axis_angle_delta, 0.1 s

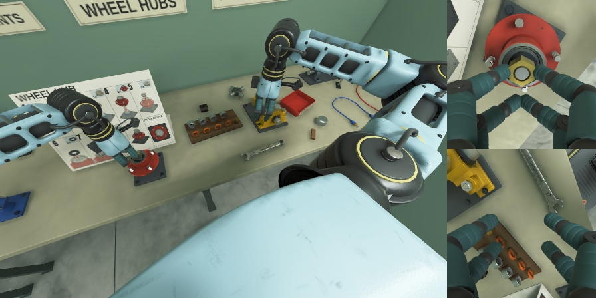R 362 -379 187, 0 0 -100, -71 71 0, 48, tips 18 -33 131, 19 32 131, -19 32 131, -19 -32 131. L 491 82 123, 0 0 -100, -98 -19 0, 21, tips 19 19 130, 19 -18 131, -19 -6 127, -19 5 127. Base. Head -35 58. Camera 112 -40 569, 43 -30 -85, -57 -82 0

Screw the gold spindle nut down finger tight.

right position: -0.1 0.0 0.0; gripper: 4.8; thumb: 0.0 0.0 0.0; index: 0.0 0.1 0.0; middle: 0.0 0.0 0.0; ring: 0.0 0.0 0.0
left position: 1.1 -0.2 -0.1; rotation: 0.00 0.00 -1.00 39.5; gripper: 0.5; thumb: 0.0 -1.5 -0.6; index: 0.0 2.9 -1.5; middle: 0.0 1.4 -0.8; ring: 0.0 -1.4 -0.8
base: 0.0 0.0 0.0
head: 0.1 0.0
